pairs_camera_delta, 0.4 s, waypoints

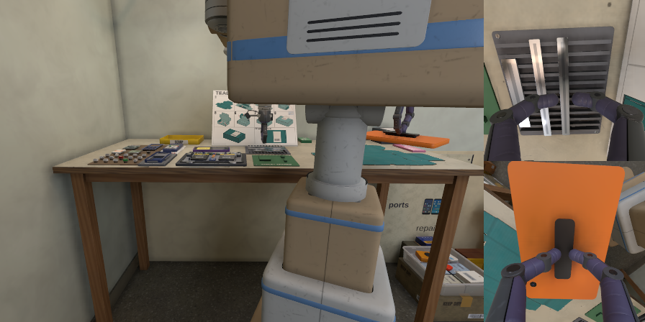R 489 -97 753, -1 97 25, -80 15 -58, 10, tips 0 -13 144, 0 14 145. L 98 -80 1110, -1 97 25, -1 -25 97, 16, tips 0 18 130, 0 -15 130. Base. Camera 1029, 1 -97 -25

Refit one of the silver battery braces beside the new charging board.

R: position x=+0 y=+0 z=+0 grip=-10 thumb thumb_x=+0 thumb_y=+36 thumb_z=-25 index index_x=+0 index_y=-49 index_z=-42 | L: position x=-2 y=+6 z=+1 rotation rx=+0.3 ry=+0.0 rz=+0.0 grip=+1 thumb thumb_x=+0 thumb_y=-1 thumb_z=+0 index index_x=+0 index_y=-1 index_z=+1 | base forward=+0 left=+0 turn_left=+0.0
